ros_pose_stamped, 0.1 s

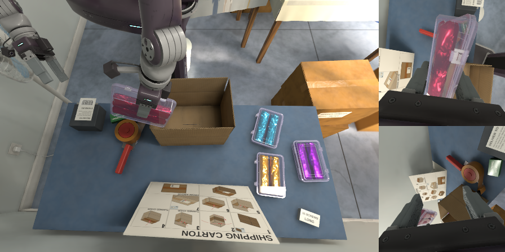R 379 -145 324, 53 60 -59, -54 -29 -79, 81. L 403 199 368, 17 -35 -92, -97 -21 -10, 51. Base. Camera 585 396 825, -32 -12 -94, -29 96 -2
right_pose: {position: {x: 0.3793, y: -0.1446, z: 0.3238}, orientation: {x: -0.796, y: 0.402, z: -0.115, w: 0.437}}
right_gripper: {position: 0.0806}
left_pose: {position: {x: 0.4028, y: 0.1987, z: 0.3683}, orientation: {x: 0.757, y: -0.623, z: 0.180, w: 0.083}}
left_gripper: {position: 0.0508}
base: {forward: 0.0000, left: 0.0000, turn_left: 0.000}

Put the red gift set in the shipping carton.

right_pose: {position: {x: 0.3794, y: -0.1446, z: 0.3238}, orientation: {x: -0.796, y: 0.402, z: -0.115, w: 0.437}}
left_pose: {position: {x: 0.3857, y: 0.2119, z: 0.3703}, orientation: {x: 0.860, y: -0.463, z: 0.176, w: 0.125}}
left_gripper: {position: 0.0439}
base: {forward: 0.0001, left: 0.0000, turn_left: 0.000}
